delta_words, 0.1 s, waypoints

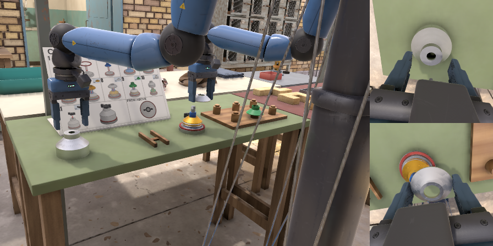R 73 260 1052, 1 100 0, 82 -1 57, 69. L -297 286 784, 0 100 0, 82 0 57, 64. Base. Camera 379, 2 33 95, 100 -6 0

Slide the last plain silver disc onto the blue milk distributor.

R left 26 down 11 near 26 tipleft 1 close 5 L up 1 tipaway 0 B500501500
